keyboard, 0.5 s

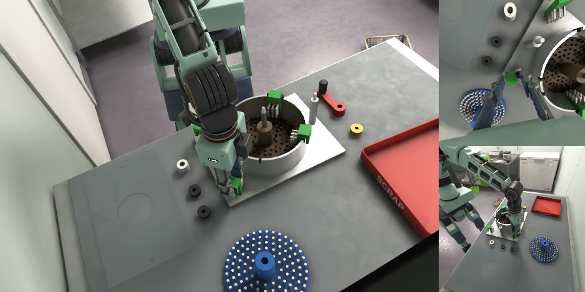R -66 642 383, 0 100 1, 35 -1 94, 42. Base. Camera 1578, -12 80 59, 99 14 0

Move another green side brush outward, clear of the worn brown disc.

> d27 r57 w17 e15
